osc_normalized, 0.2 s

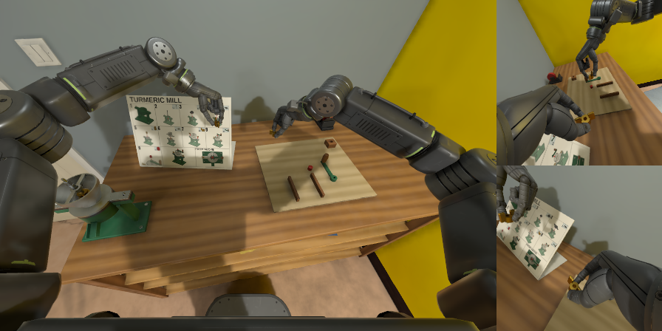R 582 -89 251, -9 36 -93, 97 24 0, 5, tips 13 25 104, 13 49 105, 6 37 55, -9 35 50, -18 34 45. L 583 96 293, -34 -16 -93, -46 89 2, 3, tips 13 -28 104, 13 -51 106, 6 -37 56, -8 -35 49, -18 -34 45. Base. Head 0 49. Camera 139 -2 599, 65 0 -76, 0 -100 0

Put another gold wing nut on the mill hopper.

[-0.001, 0.002, 0.001, 0.000, 0.000, 0.000, 1.00, 0.000, 0.000, 0.000, 0.000, 0.000, 0.000, 0.000, 0.000, 0.000, 0.000, 0.000, 0.000, 0.000, 0.000, 0.000, -0.001, 0.002, 0.000, 0.000, 0.000, 0.000, 1.00, 0.000, 0.000, 0.000, 0.000, 0.000, 0.000, 0.000, 0.000, 0.000, 0.000, 0.000, 0.000, 0.000, 0.000, 0.000, -0.117, 0.320, 0.033, 0.000, 0.000]
